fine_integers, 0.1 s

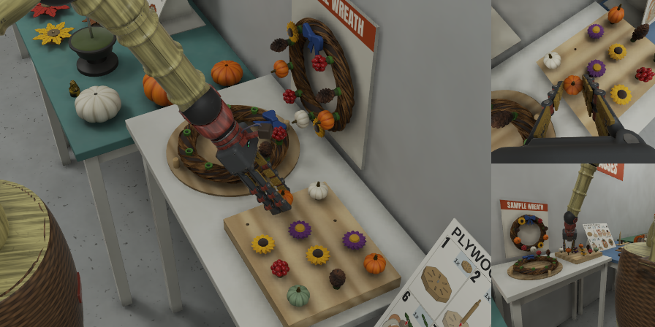R 636 103 45, 52 -22 -83, -38 -92 0, 41. Base. Camera 399 -929 1151, 12 71 -69, 98 -19 -3
63618,10317,4507,28419,-5615,8696,4078,0,0,0

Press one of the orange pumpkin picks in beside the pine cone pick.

63681,10387,7501,28410,-5616,8663,3119,-2,3,1
